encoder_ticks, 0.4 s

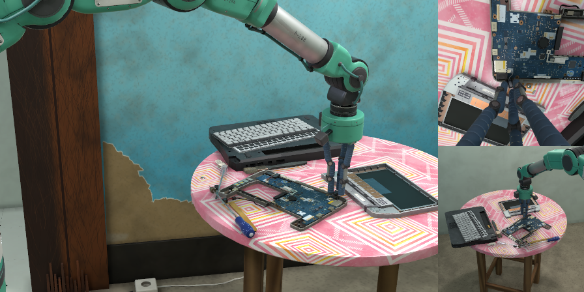R joints -20 64 17 44 0 55 -60, 940 334 28, 0 0 -100, -99 16 0, 16. Torso joints 164. Camera 347 -1217 821, 17 91 -39, 98 -18 1
1818,2776,2245,2545,2047,2673,1362,16,164

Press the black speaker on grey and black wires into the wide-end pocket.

1826,2779,2243,2542,2047,2677,1666,11,164
